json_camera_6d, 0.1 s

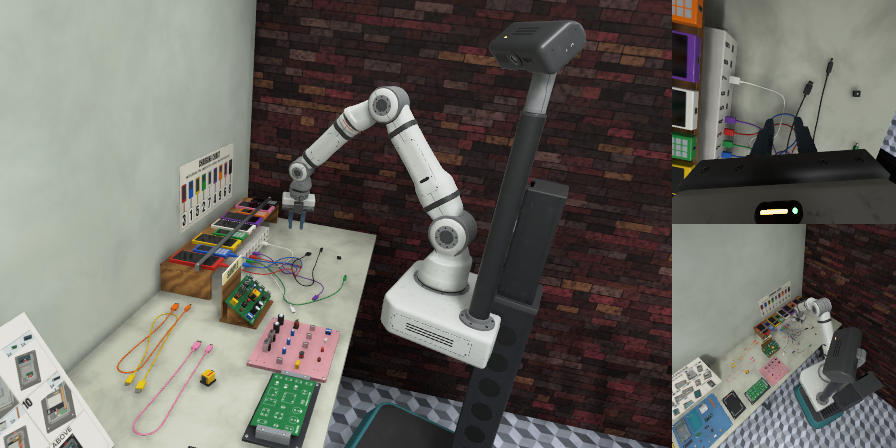R -143 4 1593, -14 83 53, 99 7 14, 28. Base. Camera 1549, 12 -92 -37
{"arm": {"position": [-0.143, 0.004, 1.593], "rotation": [-0.081, -0.547, 0.834, 0.987, 0.072, 0.143], "gripper": 0.028}, "base": [0.000, 0.000, 0.000]}

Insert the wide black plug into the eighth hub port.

{"arm": {"position": [-0.109, 0.018, 1.647], "rotation": [0.203, -0.527, 0.825, 0.976, 0.176, -0.128], "gripper": 0.028}, "base": [0.000, 0.000, 0.000]}
